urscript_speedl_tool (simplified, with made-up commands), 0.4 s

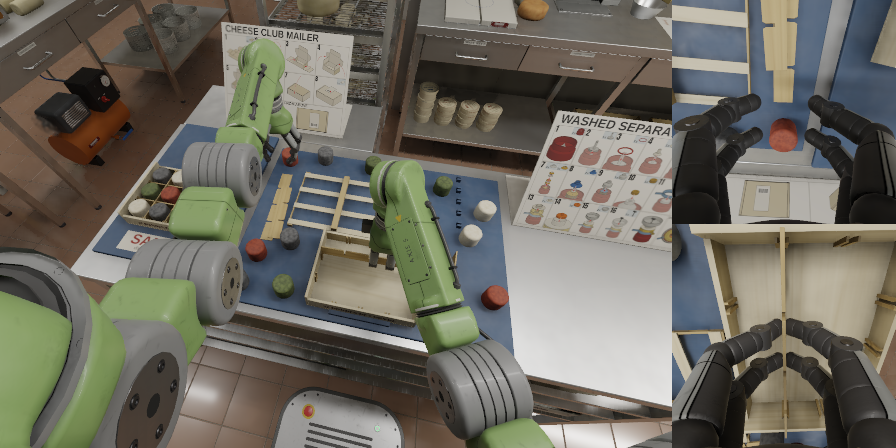R 107 645 335, 2 100 -3, -21 -2 -98, 0, tips 18 -6 146, 18 7 146, -18 6 146, -18 -6 146. L -153 597 631, 0 100 0, -99 0 15, 42, tips 18 29 147, 18 -29 146, -18 -29 147, -18 30 147. Base. Head 12 56. Camera 718, 0 83 56, 100 0 0

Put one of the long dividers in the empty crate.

right: speedl(in_tool([-0.001, 0.000, 0.054, 0.01, -0.02, 0.00]), a=5)
right: rq_move(255)
right: set_thumb([0.000, 0.000, 0.000])
right: set_index([0.000, 0.000, 0.000])
right: set_middle([0.000, 0.000, 0.000])
right: set_ring([0.000, 0.000, 0.000])
left: speedl(in_tool([0.000, 0.000, 0.000, 0.00, 0.00, 0.00]), a=5)
left: rq_move(169)
left: set_thumb([0.000, 0.000, 0.000])
left: set_index([0.000, 0.000, 0.000])
left: set_middle([0.000, 0.000, 0.000])
left: set_ring([0.000, 0.000, 0.000])
set_base([0.000, 0.000, 0.000])
set_head([0.00, 0.00])
